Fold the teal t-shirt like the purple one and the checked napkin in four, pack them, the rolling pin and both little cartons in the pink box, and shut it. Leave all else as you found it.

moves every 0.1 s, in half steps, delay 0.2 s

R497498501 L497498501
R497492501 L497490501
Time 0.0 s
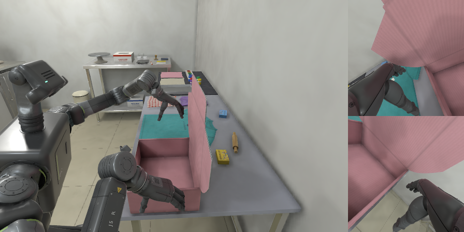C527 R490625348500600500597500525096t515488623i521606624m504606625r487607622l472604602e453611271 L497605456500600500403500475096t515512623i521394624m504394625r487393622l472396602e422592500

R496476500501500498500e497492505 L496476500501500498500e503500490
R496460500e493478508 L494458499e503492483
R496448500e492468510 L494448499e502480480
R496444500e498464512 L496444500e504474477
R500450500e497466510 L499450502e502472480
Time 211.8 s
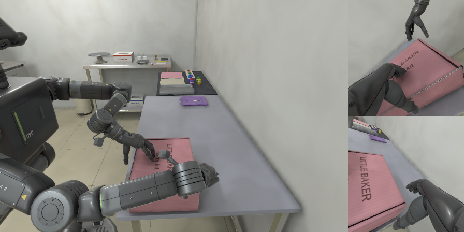C527 R520622366491596526569487571096t515489623i521605624m504605625r487606621l473601604e434593325 L465623399514599501401514497096t515510624i521396625m504398626r488395621l472397603e433579477

R431426468t503490494r500509494 L494422543t499511493m500489492
R424436467500500500500t500493495r500508495l499505495 L496434548t497506496r500492495l499495495
R435450473t500498498r500504497 L498450545t500502498l499496496
R452464483t498500499m500500499 L498464533
R474480493 L497480517
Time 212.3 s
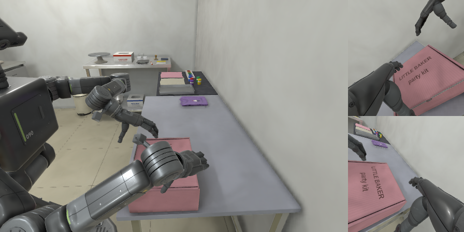C527 R504603358493596526570486570096t516471613i521622614m504623615r487622612l472617592e427595309 L464603408514599501401514497096t513528614i521378614m504378615r488378612l472384593e431568485

hold
hold
hold
hold
hold
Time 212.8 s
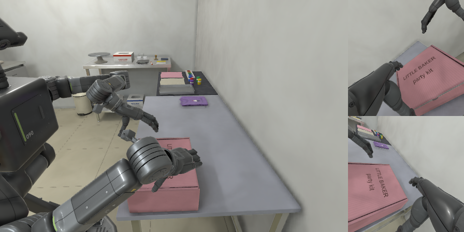C527 R500600356492596527570486570096t515472613i521622614m504623614r487623611l472617592e424596305 L464600411514599501401514497096t515529613i521378614m504378615r488377611l472383592e430566489

hold
hold
hold
hold
hold
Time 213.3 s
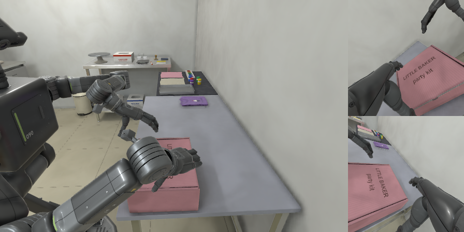C527 R500600356492596527570486570096t515472613i521622614m504623614r487623611l472617592e425596305 L464600411514599501401514497096t515529613i521378614m504378615r488377611l472382592e430566489

hold
hold
hold
hold
hold
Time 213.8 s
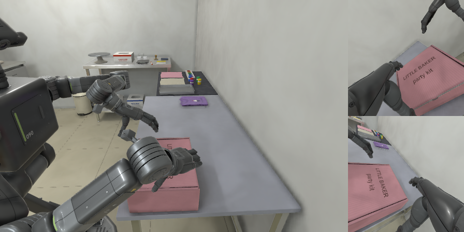C527 R500600356492596527570486570096t515472613i521622614m504623614r487623611l472617592e425596305 L464600411514599501401514497096t515529613i521378614m504378615r488377611l472382592e430566489

done
